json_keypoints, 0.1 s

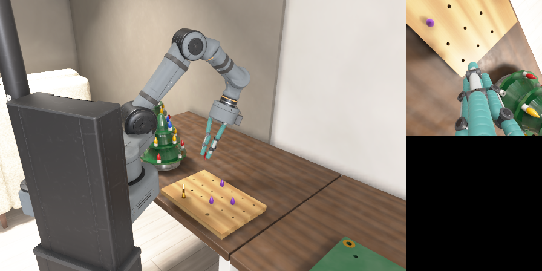R 416 -142 109, -31 26 -91, -87 31 38, 18. Base. Camera -592 -502 664, 85 32 -41, 36 -93 1
{"arm": {"points": [453.8, -173.3, 218.4, 432.7, -148.3, 101.5, 400.1, -136.5, 115.9]}, "base": [0.0, 0.0, 0.000]}

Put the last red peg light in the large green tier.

{"arm": {"points": [443.8, -149.2, 216.6, 442.1, -105.3, 103.6, 409.2, -99.1, 111.7]}}
